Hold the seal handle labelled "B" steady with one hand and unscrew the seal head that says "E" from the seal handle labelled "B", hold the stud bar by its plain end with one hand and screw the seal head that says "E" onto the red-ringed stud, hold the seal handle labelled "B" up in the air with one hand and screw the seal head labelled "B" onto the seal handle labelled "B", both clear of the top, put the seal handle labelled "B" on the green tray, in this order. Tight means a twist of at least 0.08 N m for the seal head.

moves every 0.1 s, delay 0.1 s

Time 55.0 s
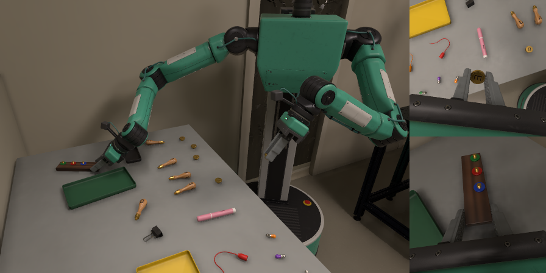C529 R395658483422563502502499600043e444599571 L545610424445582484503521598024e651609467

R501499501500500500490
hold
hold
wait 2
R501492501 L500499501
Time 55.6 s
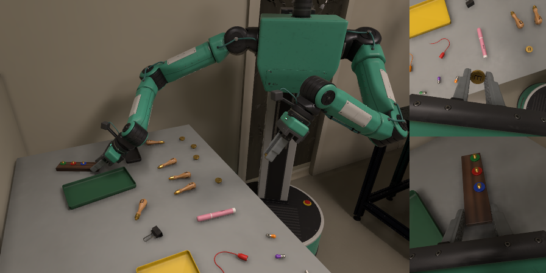C529 R395658483423563502502499600043e444599571 L545610424445582484503521598024e651609467

R501484501
R502472500500499500500 L498500502
R507466499501497500500 L497500502
R519466494504491498500 L496501502
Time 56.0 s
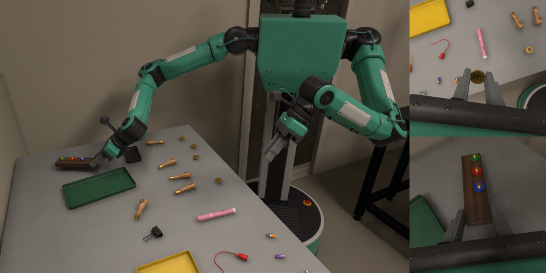C529 R397647482423564500499498600043e442594573 L544611424445582484503521598024e650609467

R534474489507483496500 L495501502
R548481484510475494500 L495502502
R558487481512470494500 L494501502
R563489479512467494500 L494501502
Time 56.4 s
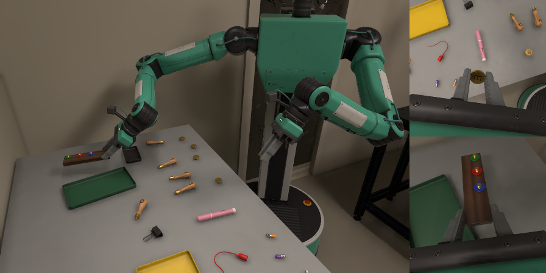C529 R418640475431571484463485592043e440588575 L541612424445582484503521598024e648609467

R564490478511466496500 L494501502
R565489478509464497500 L494501502
R565489478508464499500 L494501502
R565489479507464501500 L494501502
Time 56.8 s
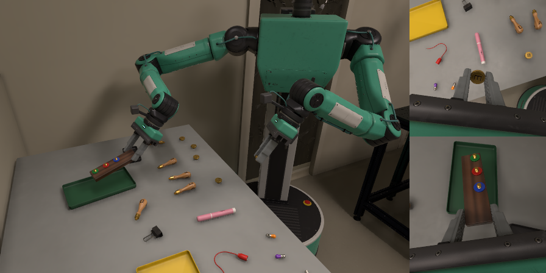C529 R440637467445576466427477564043e440588573 L538613425445582484503521598024e645609467

R565489478505464502500 L494502502
R566488478504463503500 L494502502
R565488479502464505500e504509482 L494501503
R566487479500464506500 L494501503
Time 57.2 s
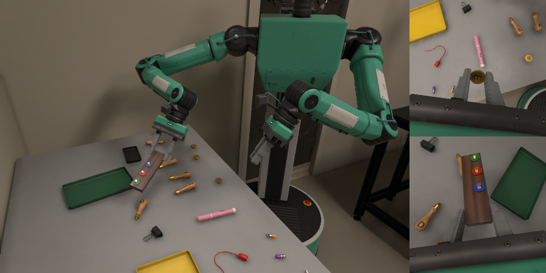C529 R467633458464577448407469518043e441591567 L535614425445582484503521598024e643609468

R566487479499464507500 L494501502
R566487479497464509500 L494501502
R565487479495465510500 L494501502
R564487480494467510500 L495501502
